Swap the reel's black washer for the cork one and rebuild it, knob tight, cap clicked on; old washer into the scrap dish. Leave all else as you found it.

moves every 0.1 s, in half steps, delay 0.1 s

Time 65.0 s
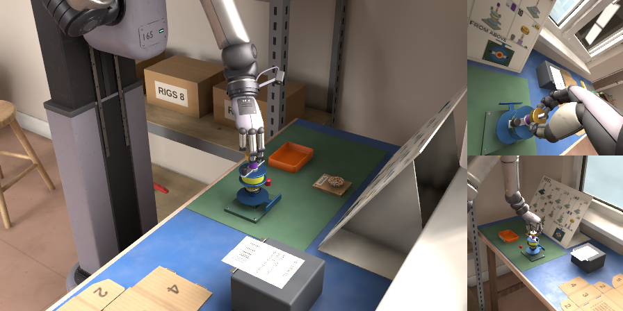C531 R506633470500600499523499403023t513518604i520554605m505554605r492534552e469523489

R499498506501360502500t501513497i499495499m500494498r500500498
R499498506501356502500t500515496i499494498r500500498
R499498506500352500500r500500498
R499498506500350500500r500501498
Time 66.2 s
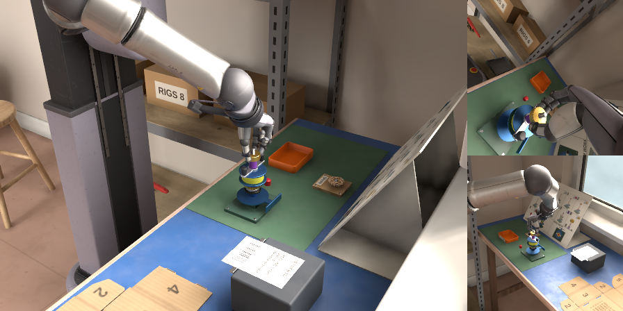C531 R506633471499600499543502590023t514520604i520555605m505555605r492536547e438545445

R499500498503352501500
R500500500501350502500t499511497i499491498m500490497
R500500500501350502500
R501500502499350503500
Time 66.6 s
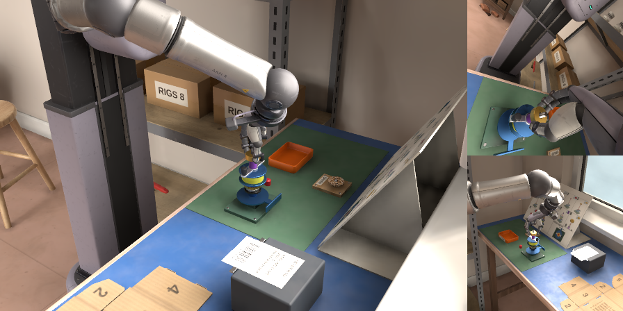C531 R506633471501600499462501592023t513521604i520556605m505556606r492536547e451553449

R501500502499352503500
R503500501499378503500t500507499i499494499m500493498
R503500501498462501500t500502500i500499500m500499500
R503500501498548501500t500499500i500502500m500502500
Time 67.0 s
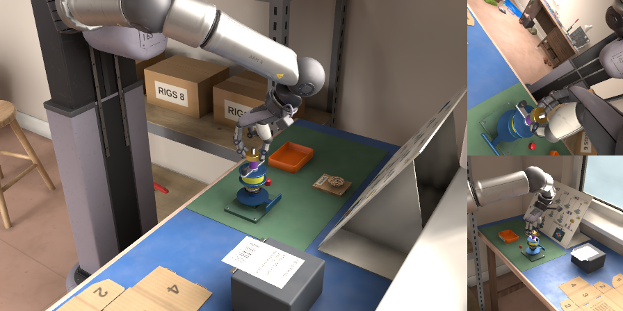C531 R506633471500600500409500541023t512520604i520555606m505556606r492536547e464554457

R501500502499610498500t500498500i500503500m500503500
R501500502499638498500t501497500i500504500m500503500
R501498504500646500500t501495500i500506500m500506500r500500501e414490443
R501496504500650500500t500497500i500506500m500506499r500499504
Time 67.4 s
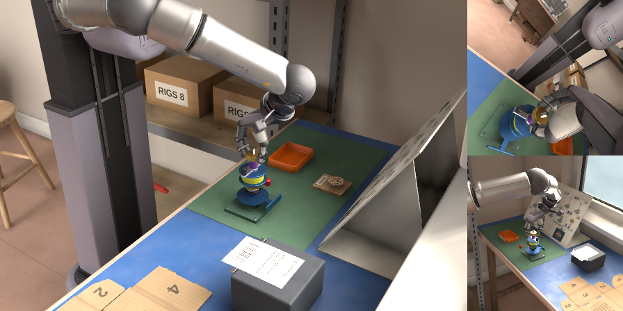C531 R506633471501600499444501583030t512518604i520560606m505561606r492536547e459554453

R501498504502650499500t500498500m500504499r500498505
R499498503502650499500t500499500m500501499r500498506
R499498503502648499500i499500500m500499500
R501496504502648499500r500500503
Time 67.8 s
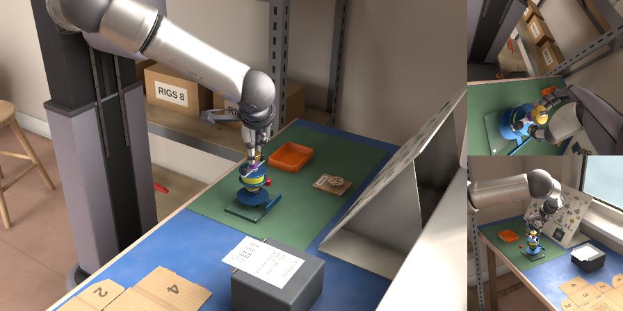C531 R506633471500600498525502597037t512515604i520565606m505565605r492534553e443550445

R502496506502648499500r500500502
R502496506503648498500
R502496503502650496500
R502496499501650497500e586394611
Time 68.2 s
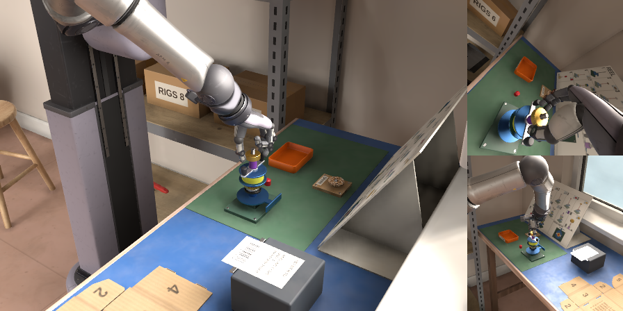C531 R506633472499600500588501547037t512515604i520564606m505564606r492534555e437537448

R500496493496650498500
R498498490494650499500
R496498491494648499500e610458655
R497500495496642501500e599478660
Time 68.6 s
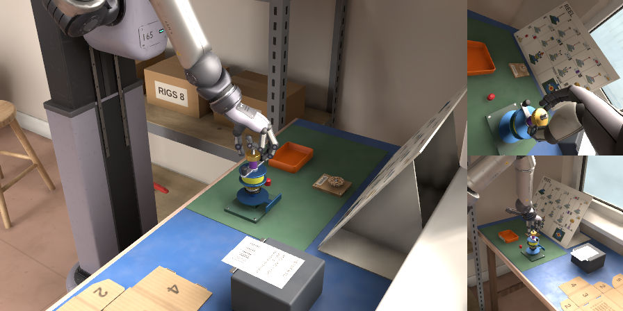C531 R506633471499600501594501466037t512515604i520564606m505564606r492534555e452522467

R499500498497634499500e579494642
R502500503498626497500i500498500m500499500e553512580
R503500505499628498500t500505501i500494500m500495500e536526524
R499502506500634500500t500505501m500494500
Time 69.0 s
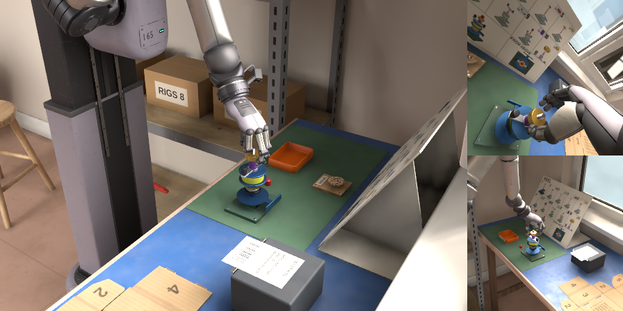C531 R507632470501600499545498411036t512515604i519563606m505564605r492534555e466520489

R495502506502614503500t501500500i500494500m500495500
R494502509504572502500i500494500m500494500
Ri500494500m500494500
Rt500499500i500493500m500494500
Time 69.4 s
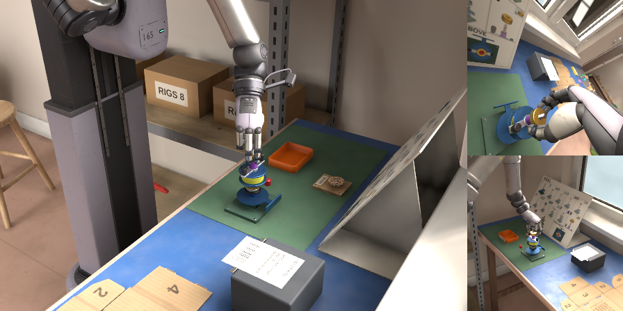C531 R506633471500600499489499401029t513515605i520556606m505557606r492534555e470525488

R499500506500504500500t500503500i500497499m500499499
Rt500508499i500496498m500497498r500500499
Rt501513497i499494497m500495497r500500498
R501498504500488500500t501516496i499491497m500492497
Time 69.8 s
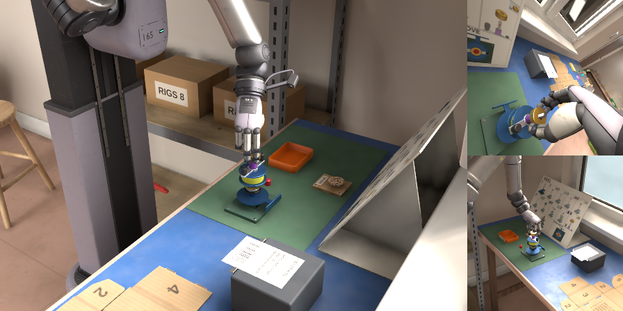C531 R506633471500600499486499401025t513518604i520555606m505555605r492534555e470525488

R501498502500448500500t501514497i498490497r500500498
R503498501500404500500r500500498
R501498502500374500500r500500498
R498498504501362502500i499492498r500500498e454472459
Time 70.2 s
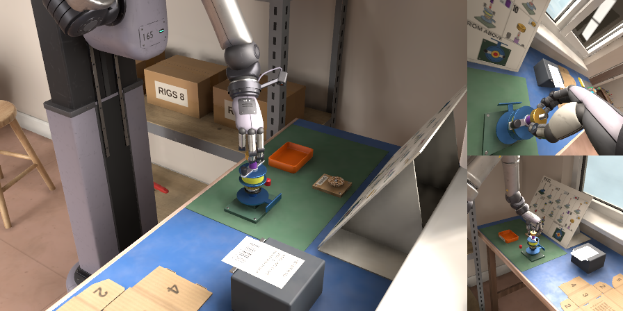C531 R507633470500600499518499402023t513518604i520553605m505554605r492534552e469523489

R496498505502358503500t501515496i499493498r500500498
R497498507502354503500
R497498507501352502500m500495498r500500498
R497498507500350500500
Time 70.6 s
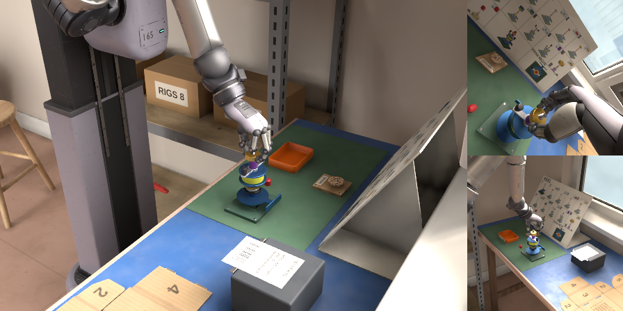C531 R507633471499600500583501444023t513518604i520554605m505554605r492534550e460520479

R496498505499350498500
R495498503499350498500m499493497r500501498
R496498501499350498500e404604386
R495498496497352499500
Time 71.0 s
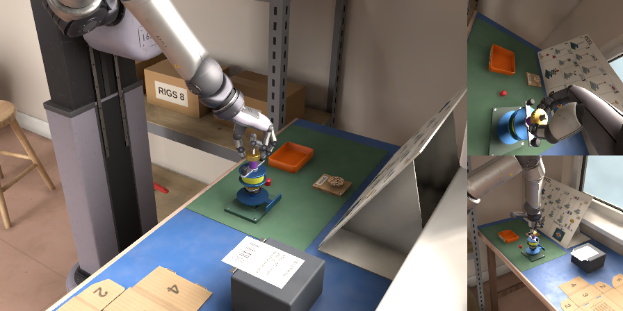C531 R507633472500600501597500525023t512518604i520552605m505554605r492534548e443528456

R497498495497352499500
R498498494499352498500m501494498r500501500
R498498494500352500500
R498498497501352502500
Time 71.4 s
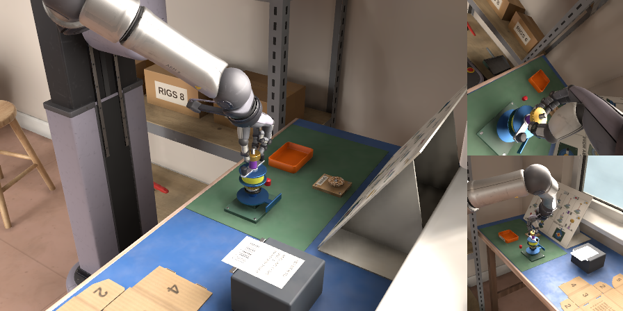C531 R506633472500600499546501589023t515519604i520554605m505554605r492535547e437545445

R500498500501352502500t497512497i499491497
R501498502501352502500
R501498502501350502500t498511498i498490497m500491496
R501498502501350502500
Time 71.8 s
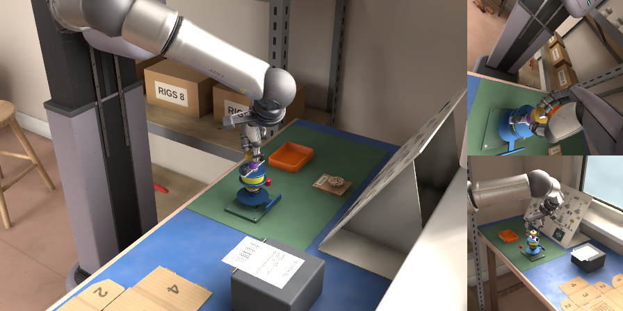C531 R506633471500600499466501594023t513520604i521555605m505556605r492536547e450553448

R504498502499350503500
R504498502499366503500t500509498i499493498m500493497
R505498504498444501500t500503499i500498499m500498499
R503498505498532501500t500499500i500501500m500501500
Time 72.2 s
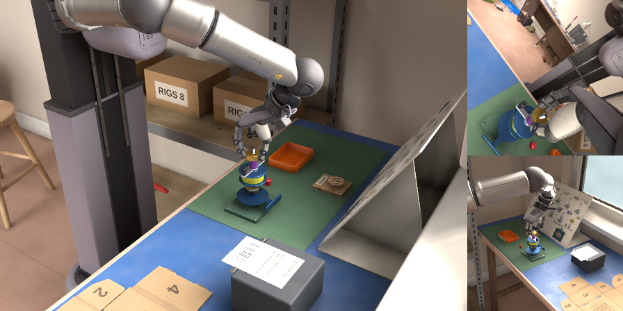C531 R506633471500600500409500542023t512519604i520554605m505556605r492536547e463554457

R502498503500602500500t500498500i500502500m500502500
R502498503500634500500t500497500i500503500m500503500e433500449
R503498505500646500500t500496500i500504500m500503500
R502498506500648500500i500508500m500505500r500499504
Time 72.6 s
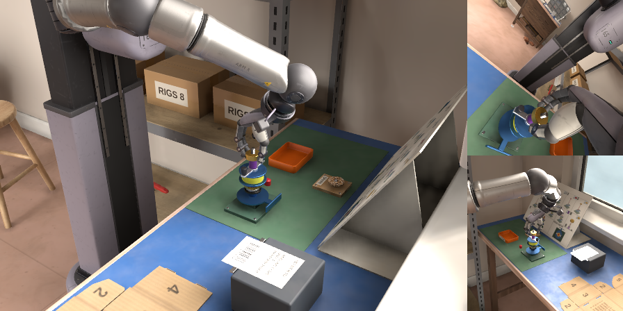C531 R506633471500600499441501581029t512517604i521558605m506560605r492536547e459554454

R501496504502648499500i499507500
R499496506502648499500i499504500m500503500r500499505
R501496504502650499500r500499504
R501498504502650499500i500499500r500499504
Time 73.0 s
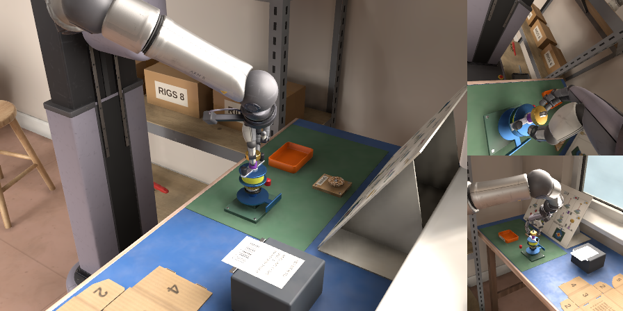C531 R506633471500600499520501598037t512515604i520565605m506564605r492534552e444550446

R502498506502648499500
R502496506503648498500
R502496503501648497500
R502496499501650497500
